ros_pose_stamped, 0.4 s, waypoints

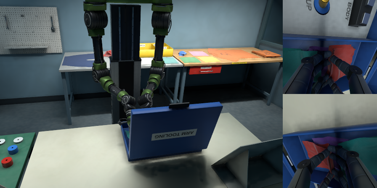R 536 -50 46, 29 6 -96, -96 4 -29, 0, tips 0 -8 145, 12 3 145, -12 4 147. L 535 32 46, 29 -6 -96, 96 1 29, 0, tips 0 8 145, 12 -4 147, -12 -3 146. Base. Camera 1543 -258 864, -87 21 -44, 22 97 3
right_pose: {position: {x: 0.5359, y: -0.0498, z: 0.0457}, orientation: {x: -0.688, y: 0.710, z: -0.081, w: 0.125}}
right_gripper: {position: 0.0000}
right_thumb: {thumb_x: 0.0000, thumb_y: -0.0080, thumb_z: 0.1450}
right_index: {index_x: 0.0115, index_y: 0.0030, index_z: 0.1450}
right_middle: {middle_x: -0.0115, middle_y: 0.0042, middle_z: 0.1471}
left_pose: {position: {x: 0.5354, y: 0.0315, z: 0.0462}, orientation: {x: 0.699, y: 0.700, z: 0.082, w: 0.122}}
left_gripper: {position: 0.0000}
left_thumb: {thumb_x: 0.0000, thumb_y: 0.0083, thumb_z: 0.1453}
left_index: {index_x: 0.0115, index_y: -0.0045, index_z: 0.1466}
left_middle: {middle_x: -0.0115, middle_y: -0.0034, middle_z: 0.1458}
base: {forward: 0.0000, left: 0.0000, turn_left: 0.000}

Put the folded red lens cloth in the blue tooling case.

right_pose: {position: {x: 0.5297, y: -0.0512, z: 0.0405}, orientation: {x: -0.688, y: 0.710, z: -0.082, w: 0.125}}
right_thumb: {thumb_x: 0.0000, thumb_y: 0.0222, thumb_z: 0.1255}
right_index: {index_x: 0.0115, index_y: -0.0164, index_z: 0.1333}
right_middle: {middle_x: -0.0115, middle_y: -0.0222, middle_z: 0.1314}
left_pose: {position: {x: 0.5291, y: 0.0324, z: 0.0410}, orientation: {x: 0.699, y: 0.699, z: 0.086, w: 0.124}}
left_thumb: {thumb_x: 0.0000, thumb_y: -0.0226, thumb_z: 0.1250}
left_index: {index_x: 0.0115, index_y: 0.0212, index_z: 0.1320}
left_middle: {middle_x: -0.0115, middle_y: 0.0187, middle_z: 0.1325}
base: {forward: 0.0000, left: 0.0002, turn_left: 0.000}
